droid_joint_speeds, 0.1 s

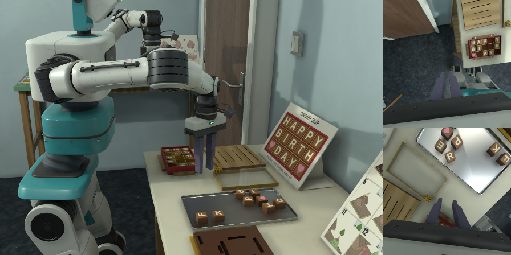R joints 103 29 -113 104 -82 71 -58, 432 -109 55, -1 1 -100, -78 -63 0, 33. L joints 146 70 -118 141 -59 93 76, 260 260 218, 0 0 -100, 16 -99 0, 14. Torso joints 379. Base. Camera 335 -1200 562, 5 94 -33, 100 -5 2

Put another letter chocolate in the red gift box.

[0.00, 0.23, -0.09, -0.53, 0.07, 0.08, 1.02, 0.74, 0.00, 0.00, 0.00, 0.00, 0.00, 0.00, 0.00, 0.89, 0.000, 0.000, 0.000, 0.00]
